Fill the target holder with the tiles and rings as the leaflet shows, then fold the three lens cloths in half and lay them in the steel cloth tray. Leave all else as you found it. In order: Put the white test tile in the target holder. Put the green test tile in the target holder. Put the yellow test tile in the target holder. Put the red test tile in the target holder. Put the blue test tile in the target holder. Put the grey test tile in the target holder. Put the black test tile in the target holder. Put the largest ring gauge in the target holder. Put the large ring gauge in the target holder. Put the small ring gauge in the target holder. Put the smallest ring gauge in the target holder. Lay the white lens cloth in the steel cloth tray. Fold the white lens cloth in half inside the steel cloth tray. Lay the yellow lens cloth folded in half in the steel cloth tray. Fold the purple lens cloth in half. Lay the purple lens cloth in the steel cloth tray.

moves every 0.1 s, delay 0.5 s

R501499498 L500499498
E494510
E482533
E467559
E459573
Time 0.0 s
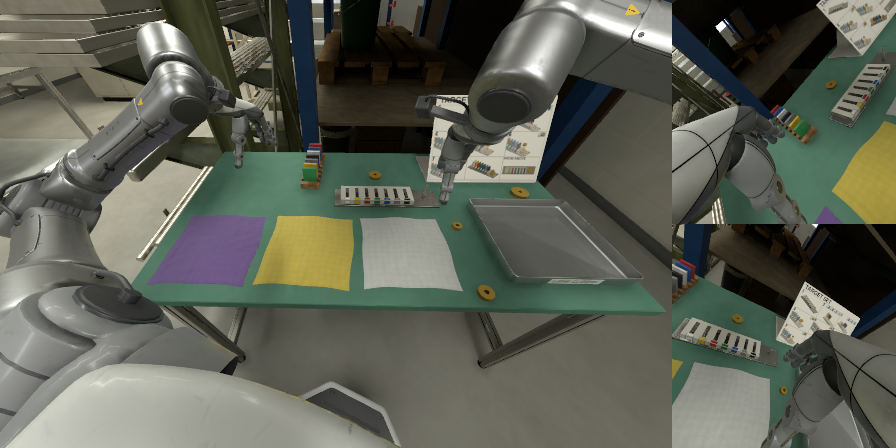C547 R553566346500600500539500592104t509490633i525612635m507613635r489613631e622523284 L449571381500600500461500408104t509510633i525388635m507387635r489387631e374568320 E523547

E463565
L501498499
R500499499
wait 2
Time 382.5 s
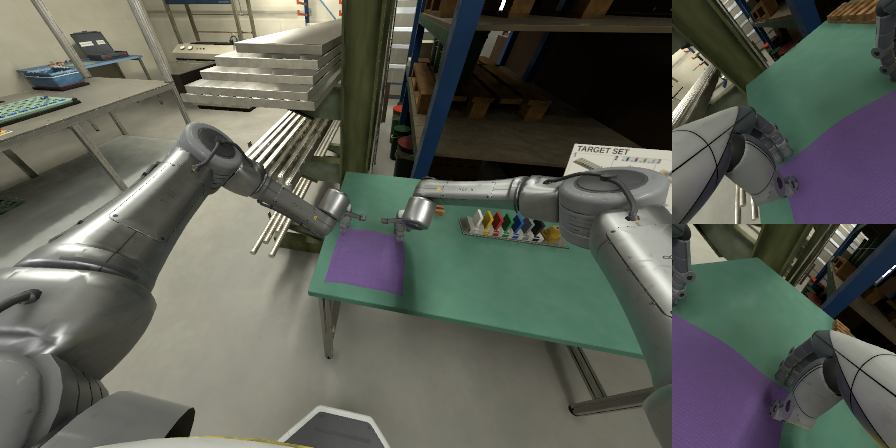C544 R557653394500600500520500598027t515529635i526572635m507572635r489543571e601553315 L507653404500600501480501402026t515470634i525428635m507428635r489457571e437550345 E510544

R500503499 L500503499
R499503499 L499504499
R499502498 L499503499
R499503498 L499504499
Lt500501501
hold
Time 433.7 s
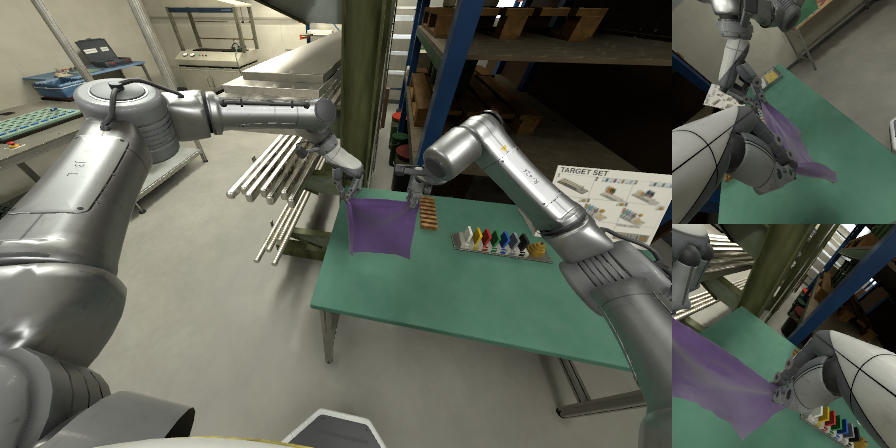C544 R555602379500600500519500598000t517544635i527553635m504552636r489546560e614580301 L507602387500600499403500523000t517458634i525450634m508449635r489453560e419532341 E510544

Rt502521491 Lt502481492
Rt502521492 Lt502481492
Rt502521492 Lt502481492
Rt502521492 Lt502481493
Rt502521492 Lt502481493
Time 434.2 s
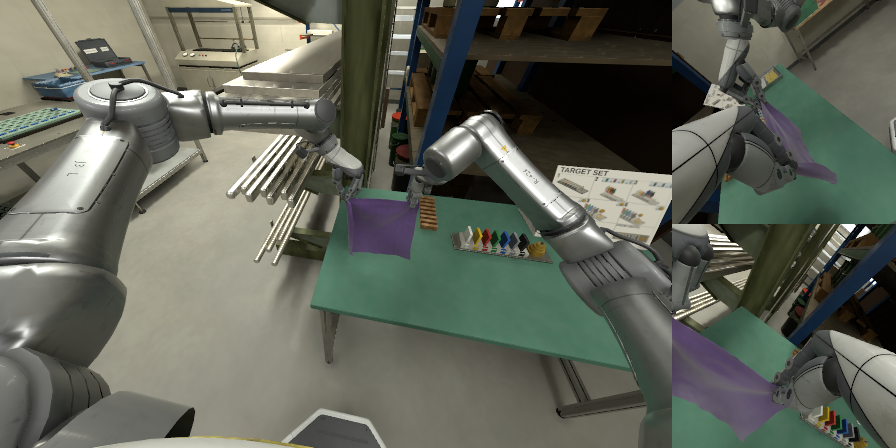C544 R555602379500600500519500598000t517544635i527553635m504552636r489546560e614580301 L507602387500600499403500523000t517458634i525450634m508449635r489453560e419532341 E510544

Rt502521491 Lt502481493
Rt502521491 Lt502481493
Rt502521491 Lt502481492
Rt502521492 Lt502481492
Rt502521492 Lt502481492
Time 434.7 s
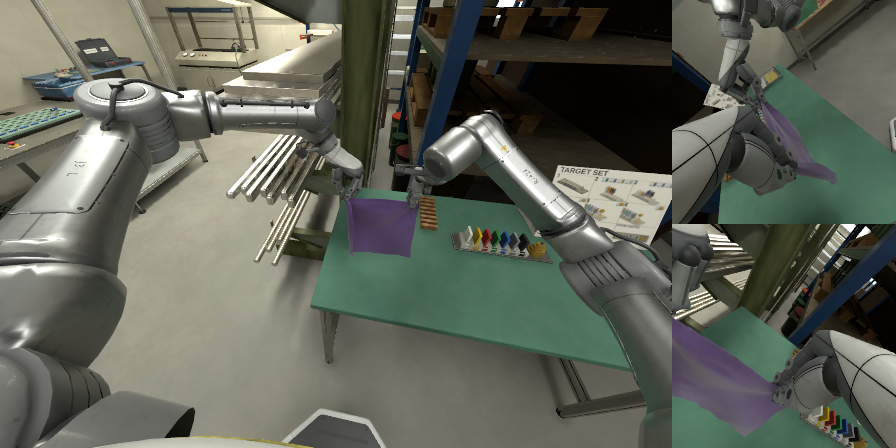C544 R555602379500600500519500598000t517544635i527553635m504552636r489546560e614580301 L507602387500600499403500523000t517458634i525450634m508449635r489453560e419532341 E510544

Rt502521492 Lt502481493
Rt502521492 Lt502481493
Rt502521491 Lt502481493
Rt502521491 Lt502481493
Rt502521491 Lt502481492
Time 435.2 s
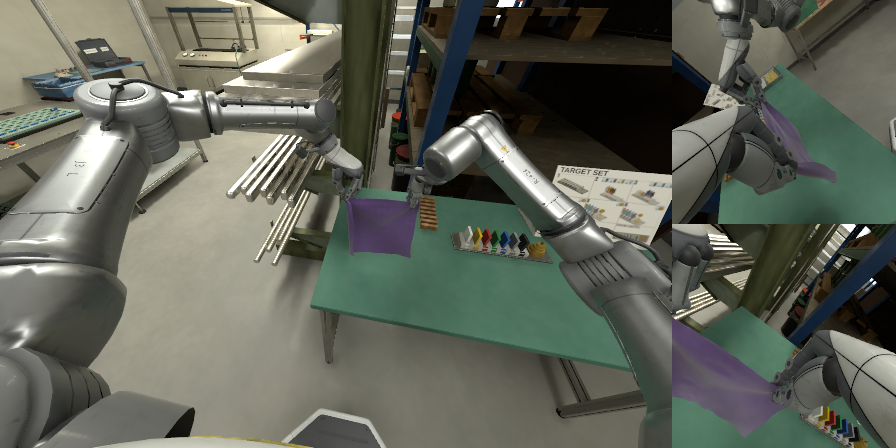C544 R555602379500600500519500598000t517544635i527553635m504552636r489546560e614580301 L507602387500600499403500523000t517458634i525450634m508449635r489453560e419532341 E510544

Rt502521492 Lt502481492
Rt502521492 Lt502481492
Rt502521492 Lt502481493
Rt502521492 Lt502481493
Rt502521491 Lt502481493
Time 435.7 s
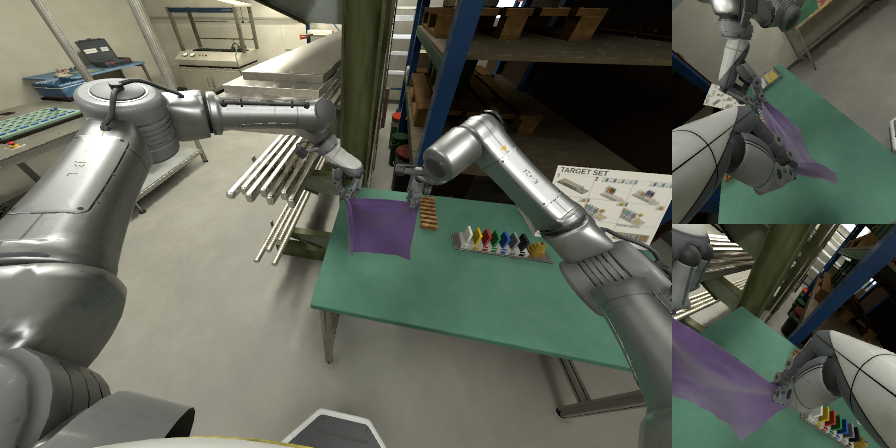C544 R555602379500600500519500598000t517544635i527553635m504552636r489546560e614580301 L507602387500600499403500523000t517458634i525450634m508449635r489453560e419532341 E510544

Rt502521491 Lt502481493
Rt502521491 Lt502481492
Rt502521492 Lt502481492
Rt502521492 L499499498t502481492
R500498498t502521492 L499499497501502500500t502481493
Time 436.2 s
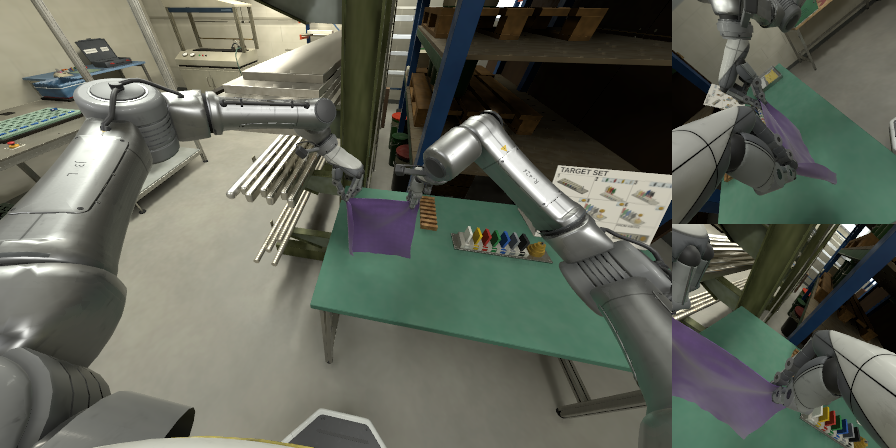C544 R555602379500600500519500598000t517544635i527553635m504552636r489546560e614580301 L507602387500600499403500523000t517458634i525450634m508449635r489453560e419532341 E510544

R499498496t502521492 L498499496501504500500t502481493
R499498494t502521491 L498499495500506500500t502481493
R499499493t502521491 L498499493500508500500t502481493
R499499492t502521491 L498499491500510500500t502481492
R498498491t502521492 L497499490500512500500t502481492
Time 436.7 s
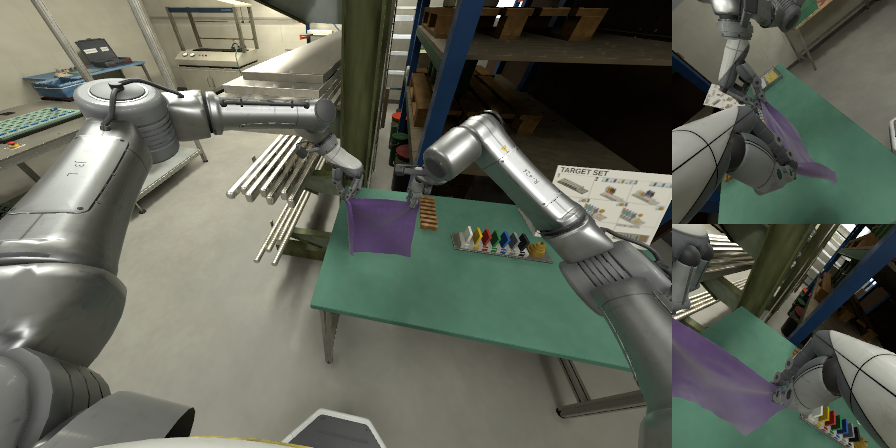C544 R555602379500600500519500598000t517544635i527553635m504552636r489546560e614580301 L507602387500600499403500524000t517458634i525450634m508449635r489453560e418532341 E510544

R498498490t502521492 L497499490500513500500t502481492
R498498490499500500500t502521492 L497499490500514500500t502481493e510504503
R498498490t502521492e503495500 L497499489500514500500t502481493
R498498490t502521491e506491499 L498499489500513500500t502481493
R498498490t502521491e505492499 L498499489500513501500t502481493
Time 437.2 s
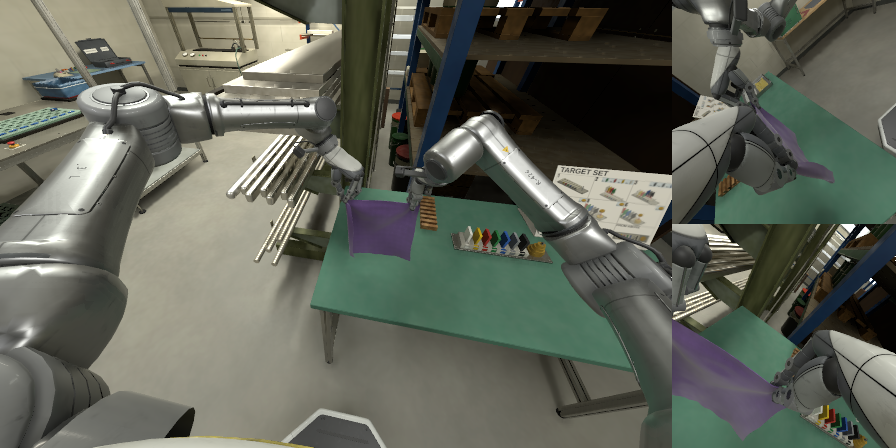C544 R554601376500600500519500598000t517544635i527553635m504552636r489546560e615580300 L506602384500600500407500536000t517458634i525450634m508449635r489453560e419533341 E510544

R498498490t502521492e503496499 L497499490500514501500t502481492
R498498490t502521492 L497499490500514500500t502481492
R498498490t502521492 L497499490499513500500t502481492
R498499490t502521492 L497499489499513500500t502481493
R498499490t502521491 L498499489500514500500t502481493
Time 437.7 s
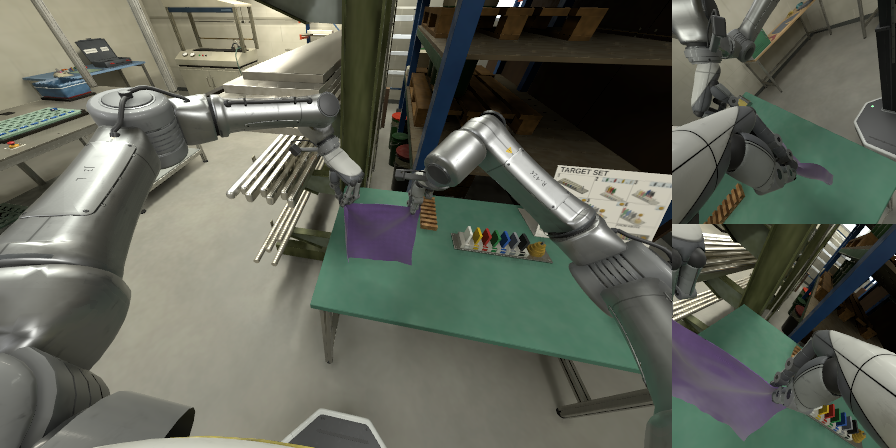C544 R553601371500600500519500598000t517544635i527553635m504552636r489546560e617577299 L505602379500600500420500560000t517459634i524450634m508449635r489453560e421535342 E510544

R498498490t502521491e503496499 L498499489500514501500t502481493
R498498490t502521491e504491500 L497499489500514501500t502481492
R497498490t502521492e504490500 L497499490500513500500t502481492
R497498490t502521492 L497499490500513500500t502481493
R498497490t502521492 L497499489500514500500t502481493
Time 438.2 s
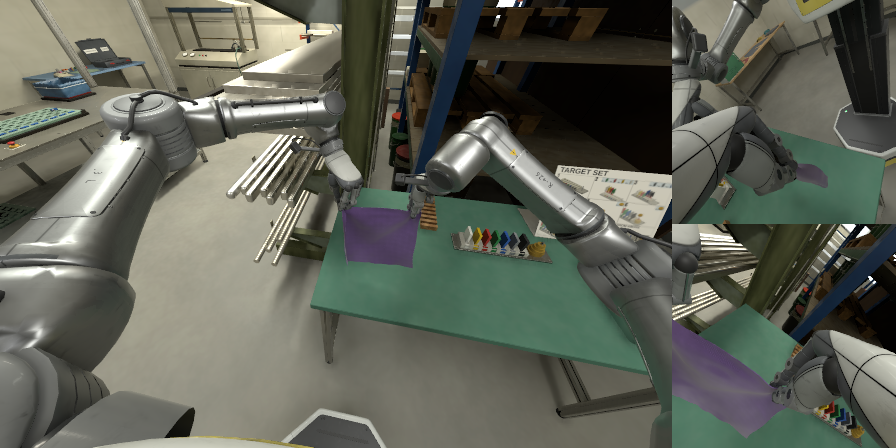C544 R552600366500600500519500598000t517544635i527553635m504552636r489546560e619577298 L503602374501600500438500578000t517459634i525450634m508449635r489453560e424537343 E510544

R498498490t502521492 L497499489500513500500t502481493
R498498491t502521492 L498499491500512501500t502481493
R498498492t502521491 L498499492500511501500t502481493e510499501
R498499493t502521491 L498499493500509500500t502481493
R498499494t502521491 L498499494500507500500t502481492
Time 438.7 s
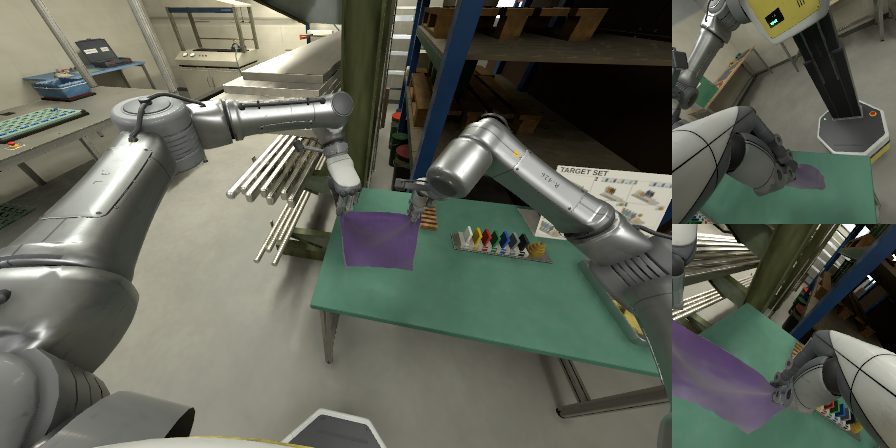C544 R551600361500600500519500598000t517544635i527553635m504552636r489546560e621573297 L502602369500600500460500592000t517459634i524450634m508449635r489453560e426538343 E510544

R498498495t502521492 L498499495500506500500t502481492
Rt502521492 L499499496500504500500t502481493
R499499498t502521492 L499499497500502500500t502481493
Rt502521492 L499499498500501501500t502481493
Rt502521492 Lt502481493
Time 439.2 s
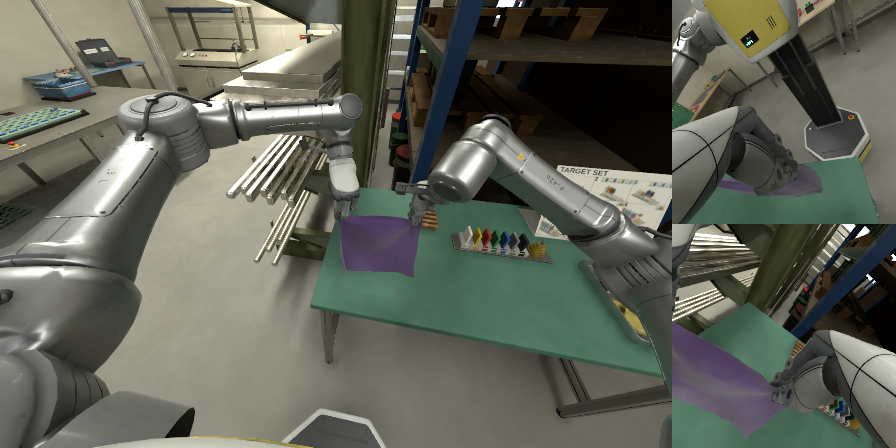C544 R550600358500600500519500598000t517544635i527553635m504552636r489546560e621573297 L501601365500600500479500598000t517459634i524450634m508449635r489453560e428537344 E510544

Rt502521491 Lt502481493
Rt502521491 Lt502481493
Rt502521491 Lt502481493
Rt502521492 Lt502481493
Rt502521492 Lt502481493
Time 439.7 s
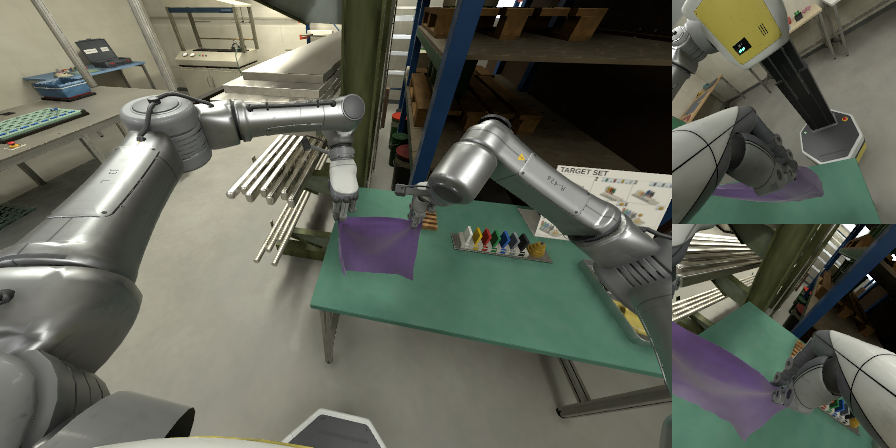C544 R550599357500600500519500598000t517544635i527553635m504552636r489546560e621573297 L501601364500600500485500599000t517459634i524451634m508449635r489453560e429537344 E510544

Rt502521492 Lt502481493
Rt502521492 Lt502481493
Rt502521492 Lt502481493
Rt502521492 Lt502481492
Rt502521491 Lt502481492
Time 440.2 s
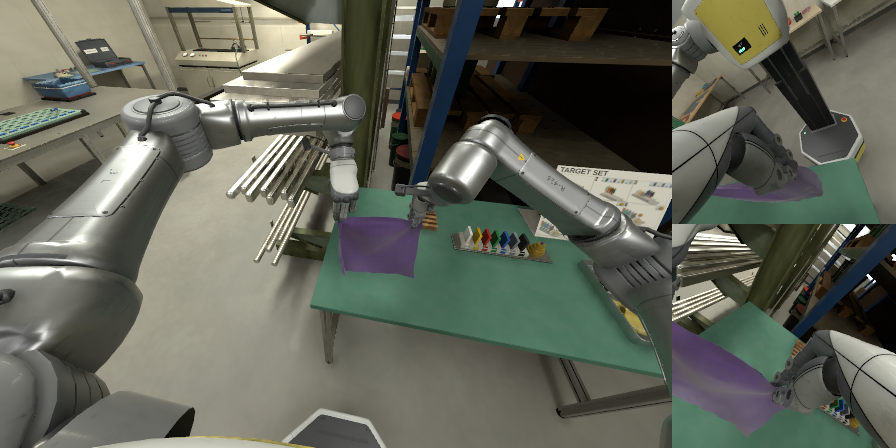C544 R550599357500600499519500598000t517544635i527553635m504552636r489546560e621573297 L501601364500600500484500599000t517459634i524450634m508449635r489453560e429537344 E510544

Rt502521491 Lt502481493
Rt502521491 Lt502481493
Rt502521492 Lt502481493
Rt502521492 Lt502481493
Rt502521492 Lt502481493
